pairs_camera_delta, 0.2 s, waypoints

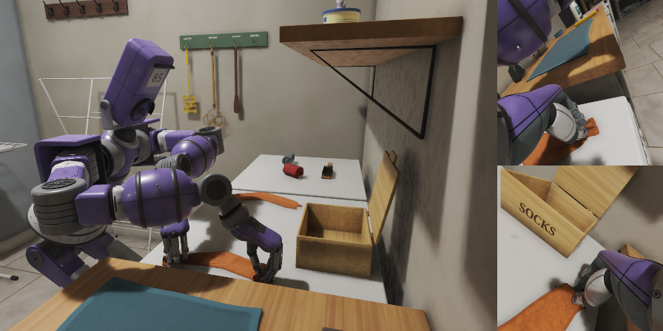R 36 238 705, 1 96 27, 98 4 -19, 0, tips 15 36 125, 21 51 126, 5 49 126, -13 47 122. L -185 224 768, 1 96 26, -19 -26 95, 0, tips 15 -38 125, 21 -51 125, 4 -49 125, -13 -47 122. Base. Camera 435, -1 -96 -27

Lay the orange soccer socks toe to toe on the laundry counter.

R: position x=+0 y=+2 z=+1 rotation rx=+0.1 ry=-0.1 rz=+0.2 thumb thumb_x=+7 thumb_y=+48 thumb_z=-29 index index_x=-2 index_y=-27 index_z=-15 middle middle_x=+1 middle_y=-16 middle_z=-9 ring ring_x=+0 ring_y=+0 ring_z=+0 | L: position x=+0 y=+1 z=+2 rotation rx=+0.2 ry=+0.0 rz=+0.1 grip=+1 thumb thumb_x=+7 thumb_y=-45 thumb_z=-28 index index_x=-2 index_y=+26 index_z=-14 middle middle_x=+1 middle_y=+13 middle_z=-8 ring ring_x=+0 ring_y=-1 ring_z=+0 | base forward=+0 left=+0 turn_left=+0.0
